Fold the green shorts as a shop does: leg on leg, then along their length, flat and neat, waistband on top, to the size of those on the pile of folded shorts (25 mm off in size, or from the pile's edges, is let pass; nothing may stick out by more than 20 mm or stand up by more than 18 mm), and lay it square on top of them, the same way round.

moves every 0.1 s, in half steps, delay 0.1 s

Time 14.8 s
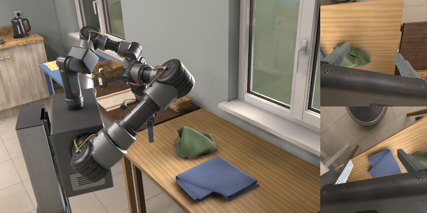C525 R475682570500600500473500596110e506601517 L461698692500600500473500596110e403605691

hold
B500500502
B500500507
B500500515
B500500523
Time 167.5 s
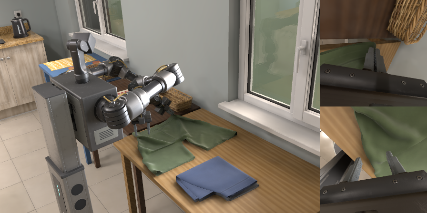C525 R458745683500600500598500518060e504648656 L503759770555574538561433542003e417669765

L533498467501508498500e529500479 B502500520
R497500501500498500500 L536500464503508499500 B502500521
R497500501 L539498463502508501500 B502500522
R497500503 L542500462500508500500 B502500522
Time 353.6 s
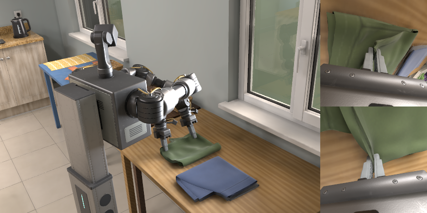C525 R489763664512598482553479418006e524662650 L532761688528586457547448428006e457672728

R494510511 L497506508490500492500
R495508509497500497500 L496506505491500495500
R498504506499500497500 L499504504
hold
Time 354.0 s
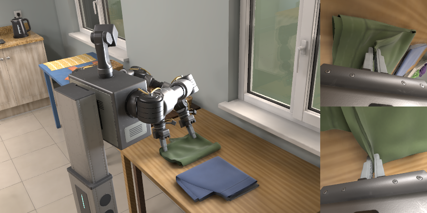C525 R488765666513597480553476419006e520663652 L531762690532581451544442432006e453675730

R500500500
hold
hold
R500500500500500500516 L498498499500500500514
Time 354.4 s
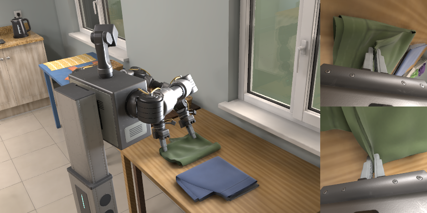C525 R488765666513597480553476419006e520663652 L531762690532581451544441432006e453675730

hold
hold
hold
hold
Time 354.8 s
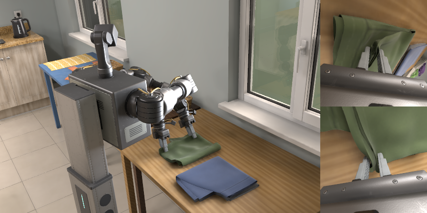C525 R488765666513597480553476419022e520663652 L531762690532581451544441432020e453675730

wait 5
R496500505502500501500 L498500506
R491502512503500503500 L493500512
R486504520507500505500 L486500520
R481506529511500506500 L481500527
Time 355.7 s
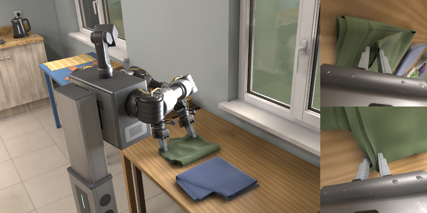C525 R487765668512598481553478418022e520664652 L530762691532581451544441432020e453675731

R474504537514500509500 L476500536502500501500
R470502542514500509500 L474498542
R471500545514500509500 L474494542503500503500
R473498539514500509500 L477492534505500504500
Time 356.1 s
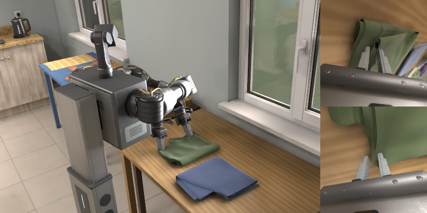C525 R482766676506599491554489417022e519665652 L525762699531582452545443432020e448674735

R484496526512500507500 L484488522507500505500
R493492512509500505500 L490486509511500506500
R499480504505500504500 L496480501512500509500
R501470498503500503500 L498472499512500509500
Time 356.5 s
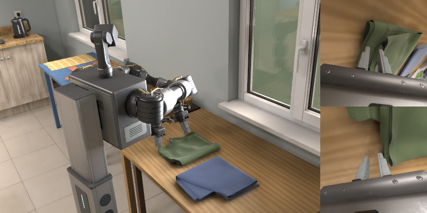C525 R479764680502600497554496416022e520664651 L523759702528586457547449428020e448669737

R501458496504500501500 L498466499512500509500
R501450496504500501500 L496460499512500509500
R501444496504500501500 L497456497512500509500
R505444493 L499456496512500507500
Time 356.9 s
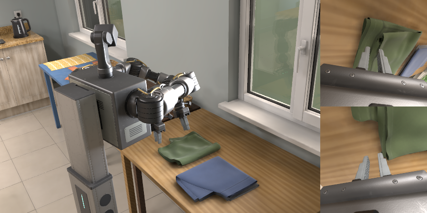C525 R480755679501600499554499416022e524658650 L522752702523590464550457425020e450662736

R505452493501500503500 L500464494509502505500
R504462495 L499472496507502505500
L501484498503500503500
R501492498
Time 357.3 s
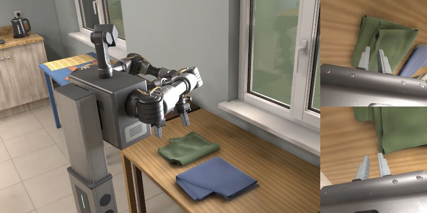C525 R480747678500600500554500416022e527653649 L522746701521593468550462422020e452657736

R500500500
hold
R500500500
B500500496
B500500484
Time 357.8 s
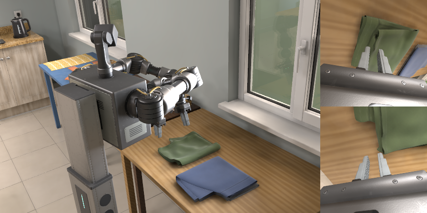C525 R480747678500600500554500416022e527652649 L522746701520593469551463422020e453656735

B500500466
R503500497 L503500497 B500500450
L504500495 B500500439
R503500497 L502500494 B500500432
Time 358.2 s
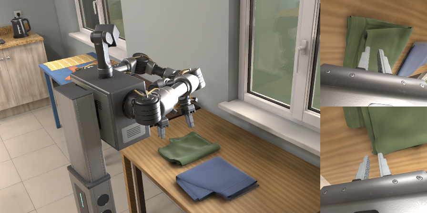C525 R488747671500600500545500411022e532652635 L533746690517593466542462417020e470656730

B500500433
B500500440
B500500450
B500500466
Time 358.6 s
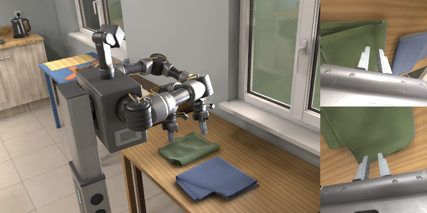C525 R499747659500600500529500404022e536652618 L546746669511593464527463411020e488656722

L499500504 B500500484
R497500503 L498500506
hold
hold
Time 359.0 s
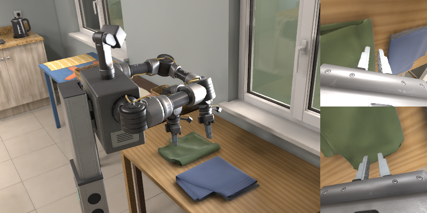C525 R503747654500600500523500403022e537652611 L550746662508593464522463410020e496656718

hold
hold
hold
hold
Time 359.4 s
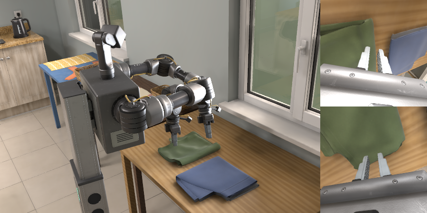C525 R503747654500600500523500403022e537652612 L550746662509593464522463410020e495656718

hold
hold
hold
R505502493502496501536 L504502499506496500538
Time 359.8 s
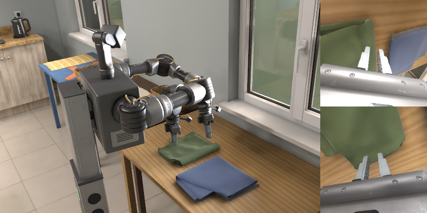C525 R502747654500600500523500403022e537652612 L550746662509593464522463410020e495656718

R510504484504492501500 L506506500515492501500
R518508475508486503500 L511510500525486503500
R522510468509482503500 L513514498530482505500
R526512463509480503500 L515516499534480506500
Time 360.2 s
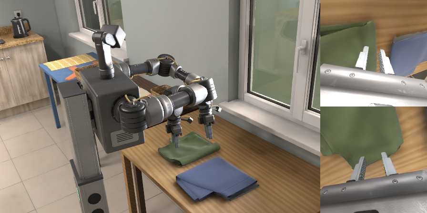C525 R505748651499600503529503404053e542653605 L551748663510596474528473408040e499655711

R526512463509480503500 L515516501535480504500
R526512465509480503500 L515514501535480504500
R525510467509480505500 L513512500535480504500
R523510466509480505500 L513512500535480504500
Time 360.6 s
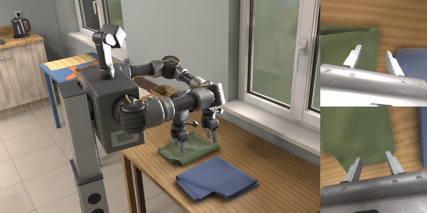C525 R509750645496600508540509409058e547655597 L554750663508600495540492408058e504655699

R523510466509480503500 L513512500533480504500
R519510471509484503500 L511508500529482502500
R517508476506488502500 L506506500523486502500
R509504486504492501500
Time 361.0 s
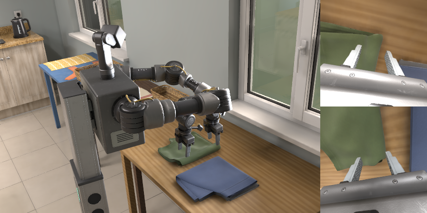C525 R514752639492599514551516416058e552656586 L556752663505598517551512415058e508657681

L501502503
R499500502500500500500
hold
hold
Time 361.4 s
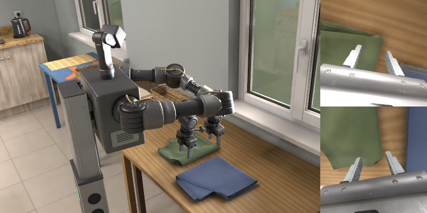C525 R515753637491598515554517418058e554657582 L557753663504597522554517417058e509658676

R500508500 L499508497502500501500
R500516500 L498516499
R500526500 L498526499
R500530500 L500530500
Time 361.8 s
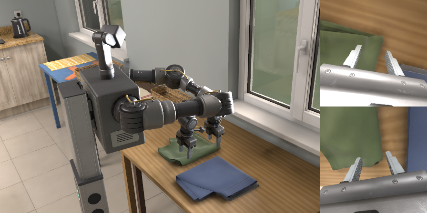C525 R515755637491598515554517418058e553659583 L557755663503597523554518418058e508660674

R500534500 L502532501
R500534500 L500532500
R498534499e494524504 L500534500
R500534500e494522504 L500532500
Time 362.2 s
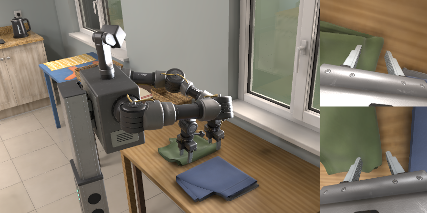C525 R515761637491599514554517418058e553663583 L557760663503597523554518418058e508664672

R500530500e494520504 L500528500
R500524500 L500522500
R499512502 L499514497
hold
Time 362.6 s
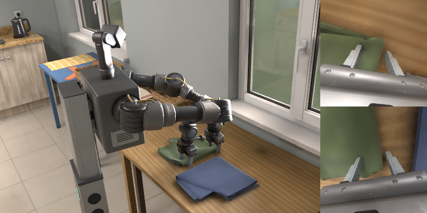C525 R515767637491599514554517418058e552667583 L557766663503597523554518418058e507669670

hold
hold
hold
hold
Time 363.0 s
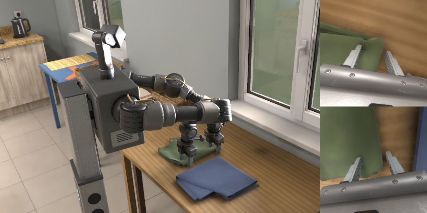C525 R515767637491599514554517418058e552667584 L557766663504597523554518418057e507669670

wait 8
R496504505501500503476 L496504505500500500477
R493504508 L493504508
R491504514 L491504512
R490504516 L490502516
